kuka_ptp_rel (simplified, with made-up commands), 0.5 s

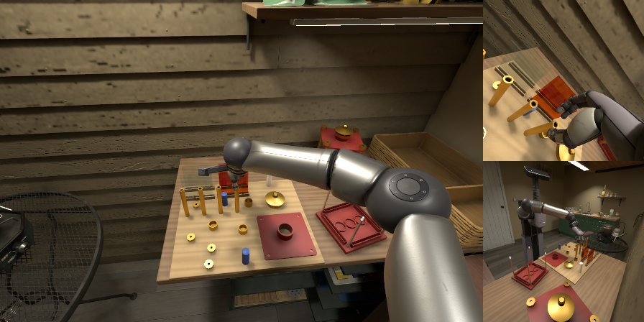R joints 113 18 64 80 80 58 -112, 616 5 143, 0 0 -100, 100 -1 0, 27, tips 13 20 104, 20 59 105, 5 59 105, -8 34 56. Torso joints 738. Base. Camera 138 -3 594, 79 -2 -61, -2 -100 0

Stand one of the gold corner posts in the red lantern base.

PTP_REL {A1 -2.98, A2 -0.20, A3 -2.46, A4 0.85, A5 -3.91, A6 -3.17, A7 3.69}
GRIP(22.0)
SET_thumb({thumb_x -0.1, thumb_y 4.2, thumb_z 0.0})
SET_index({index_x 0.0, index_y -3.5, index_z -0.1})
SET_middle({middle_x 0.0, middle_y -4.2, middle_z -0.1})
